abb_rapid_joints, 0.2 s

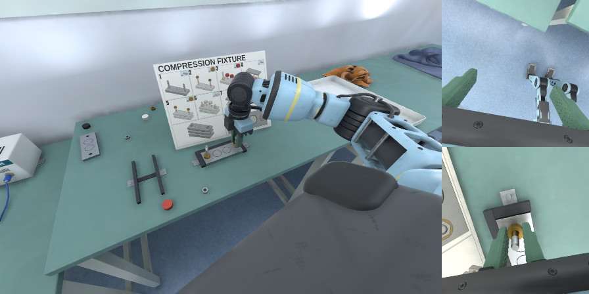R joints 94 56 -66 99 77 -95 -42, 520 -343 43, 1 0 -100, -99 16 -1, 21. L joints 127 85 -83 134 -78 101 -130, 339 371 173, 0 0 -100, 0 -100 0, 110. Torso joints 392. Base. Head -34 46. Camera 186 -45 476, 57 -39 -72, -56 -83 0
T_ROB_R: MoveAbsJ [93.8,56.0,-66.1,98.6,76.9,-95.1,-41.5], vmax, fine, tool0;
T_ROB_R: g_MoveTo 21.3;
T_ROB_L: MoveAbsJ [127.5,85.4,-83.2,133.8,-78.0,101.0,-130.4], vmax, fine, tool0;
T_ROB_L: g_MoveTo 110.0;
Set_torso [392.3];
Set_base [0.0,0.0,0.0];
Set_head [-34.3,46.3];

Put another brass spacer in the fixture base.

T_ROB_R: MoveAbsJ [93.2,55.9,-66.3,98.4,76.5,-94.4,-41.6], vmax, fine, tool0;
T_ROB_R: g_MoveTo 0.0;
